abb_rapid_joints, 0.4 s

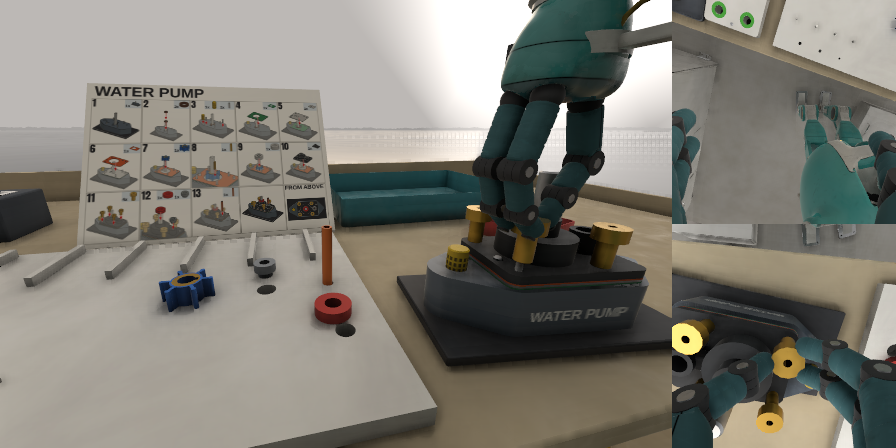R joints 63 93 -39 136 102 -91 -22, 310 -297 120, -1 -1 -100, 13 99 -1, 15, tips 0 -16 145, 12 17 146, -12 16 146. L joints 138 85 -82 101 -51 115 -37, 344 275 398, 0 0 -100, 0 -100 0, 126, tips 0 75 145, 12 -74 147, -12 -74 147. Torso joints 472. Base. Head -29 18. Camera 190 -45 186, 83 -45 -31, -48 -88 0
T_ROB_R: MoveAbsJ [62.8,93.3,-39.3,135.9,102.5,-91.4,-21.6], vmax, fine, tool0;
T_ROB_R: g_MoveTo 15.1;
T_ROB_R: Set_thumb [0.0,-15.8,144.7];
T_ROB_R: Set_index [11.5,16.8,145.9];
T_ROB_R: Set_middle [-11.5,16.1,146.4];
T_ROB_L: MoveAbsJ [138.3,84.7,-82.3,100.6,-50.8,114.7,-36.7], vmax, fine, tool0;
T_ROB_L: g_MoveTo 126.1;
T_ROB_L: Set_thumb [0.0,75.1,145.4];
T_ROB_L: Set_index [11.5,-74.1,146.5];
T_ROB_L: Set_middle [-11.5,-74.1,146.5];
Set_torso [471.7];
Set_base [0.0,0.0,0.0];
Set_head [-28.6,18.3];

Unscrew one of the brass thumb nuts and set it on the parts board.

T_ROB_R: MoveAbsJ [70.7,85.6,-40.5,136.1,104.7,-97.0,7.6], vmax, fine, tool0;
T_ROB_R: g_MoveTo 0.1;
T_ROB_R: Set_thumb [0.0,-3.8,139.7];
T_ROB_R: Set_index [11.5,7.8,142.9];
T_ROB_R: Set_middle [-11.5,6.6,142.4];
Set_base [0.1,0.0,0.0];
Set_head [-28.4,18.2];
